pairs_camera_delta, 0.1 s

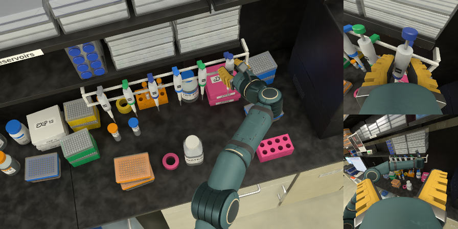R 397 163 817, -70 -56 44, 71 -62 34, 87. L 179 -143 1226, -48 -57 67, 84 -51 17, 23. Camera 1526, -9 -45 -89

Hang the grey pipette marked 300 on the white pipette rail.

R: position x=+0 y=+0 z=+0 rotation rx=+0.0 ry=+0.0 rz=+0.0 | L: position x=-1 y=-6 z=+6 rotation rx=+0.4 ry=+0.2 rz=+0.3 grip=-19
